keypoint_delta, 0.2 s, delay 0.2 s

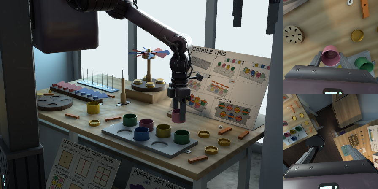R 280 170 1082, 0 100 0, 48 0 -88, 110. L 147 603 1600, 0 100 1, 32 1 -95, 55. Base. Camera 665, 0 31 95, 100 0 0

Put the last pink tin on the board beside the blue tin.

R500500499500500501500500501 L476457428498501503501501495 B500500500
